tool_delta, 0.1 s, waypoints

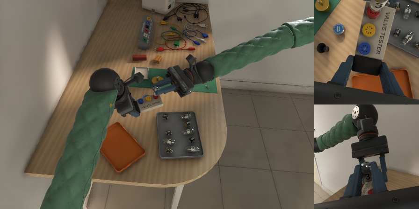R 19 561 562, -85 -6 -53, -51 -19 84, 17. L -64 633 537, 32 89 34, 34 22 -91, 49. Camera 781, 2 75 66, 100 -3 0

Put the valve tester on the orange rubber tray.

R495502499500500500483 L500499500500500500490
